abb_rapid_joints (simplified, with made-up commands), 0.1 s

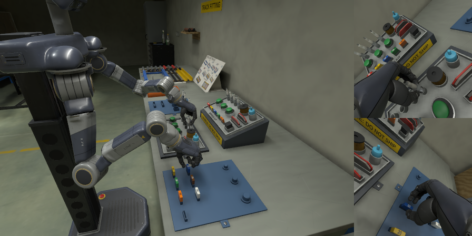R joints 77 20 -58 114 25 -86 -7, 442 -318 49, 0 1 -100, 100 0 0, 21, tips 14 29 124, 23 65 125, 6 65 126, -10 40 66, -21 39 60. L joints 14 51 -69 90 21 -80 49, 527 -21 60, 1 -2 -100, -98 21 -2, 9, tips 14 -33 124, 23 -59 125, 6 -55 125, -10 -43 56, -22 -41 51. Torso joints 600. Base. Camera 286 -843 544, 19 86 -47, 98 -22 -1
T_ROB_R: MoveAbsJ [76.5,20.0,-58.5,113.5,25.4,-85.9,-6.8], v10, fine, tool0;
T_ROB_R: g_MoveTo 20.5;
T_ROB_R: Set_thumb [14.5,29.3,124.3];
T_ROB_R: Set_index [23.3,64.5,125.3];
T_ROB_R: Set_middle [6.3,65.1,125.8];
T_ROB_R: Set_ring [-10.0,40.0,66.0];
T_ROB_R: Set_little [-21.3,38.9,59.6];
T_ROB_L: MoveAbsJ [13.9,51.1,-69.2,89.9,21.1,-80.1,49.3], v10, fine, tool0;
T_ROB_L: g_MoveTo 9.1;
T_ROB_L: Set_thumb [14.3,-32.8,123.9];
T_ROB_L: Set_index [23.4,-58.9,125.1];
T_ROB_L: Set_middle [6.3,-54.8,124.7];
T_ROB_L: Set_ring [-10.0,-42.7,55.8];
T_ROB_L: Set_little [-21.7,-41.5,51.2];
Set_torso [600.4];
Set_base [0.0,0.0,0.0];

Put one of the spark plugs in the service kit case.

T_ROB_R: MoveAbsJ [77.3,18.2,-59.0,112.8,24.3,-84.6,-8.2], v80, fine, tool0;
T_ROB_R: g_MoveTo 20.1;
T_ROB_R: Set_thumb [14.5,28.8,124.3];
T_ROB_R: Set_index [23.3,63.7,125.2];
T_ROB_R: Set_middle [6.3,65.2,125.7];
T_ROB_R: Set_ring [-10.0,40.1,66.2];
T_ROB_R: Set_little [-21.0,39.0,59.1];
T_ROB_L: MoveAbsJ [14.2,49.8,-70.0,89.2,19.9,-78.6,49.3], v80, fine, tool0;
T_ROB_L: g_MoveTo 0.0;
T_ROB_L: Set_thumb [16.1,-47.1,119.8];
T_ROB_L: Set_index [21.4,-47.4,120.6];
T_ROB_L: Set_middle [6.2,-51.5,123.4];
T_ROB_L: Set_ring [-10.1,-42.7,55.7];
T_ROB_L: Set_little [-21.3,-41.4,51.4];
